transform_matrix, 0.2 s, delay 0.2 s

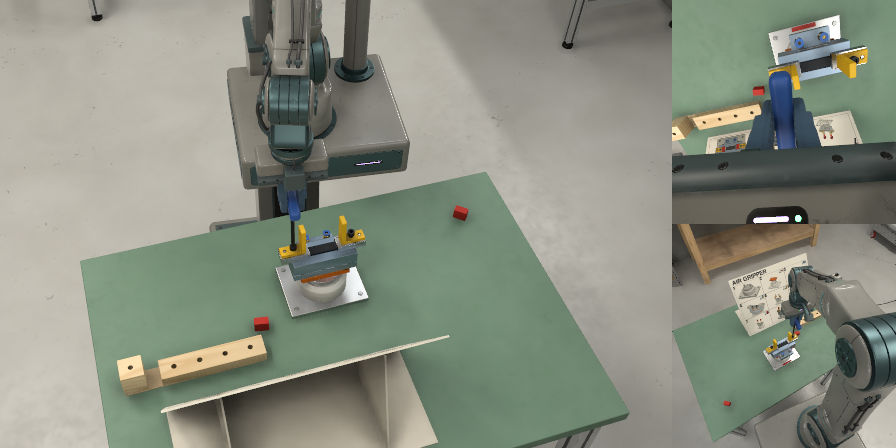R 435 -67 253, 0 0 -100, 1 100 0, 17. Base. Camera 1357 -195 1292, -63 14 -76, 19 98 3
matrix: -1.000 0.015 0.000 0.435 0.015 1.000 0.002 -0.067 0.000 0.002 -1.000 0.253; gripper: 0.017
base: 0.000 0.000 0.000

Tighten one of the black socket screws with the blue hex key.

matrix: -0.594 0.805 -0.008 0.435 0.805 0.594 0.012 -0.067 0.014 0.000 -1.000 0.252; gripper: 0.000
